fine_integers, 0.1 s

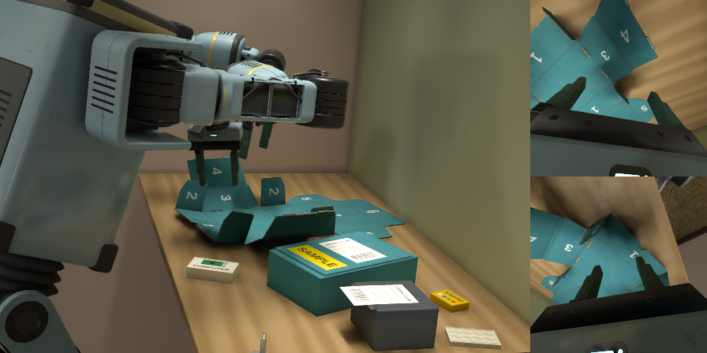R 383 8 933, 13 -3 -99, -68 72 -11, 60. L 596 152 947, -5 14 -99, 90 44 2, 110. Base. Camera -708 -1408 1444, 63 73 -27, 77 -64 7
38298,805,93264,-11267,28170,-1174,6002,59598,15163,94698,-15961,-25679,-1405,11000,0,0,0

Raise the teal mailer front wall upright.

37358,2964,92059,-13272,27094,-1586,6002,60433,14788,93491,-17926,-24136,-1965,11000,-19,3,-1
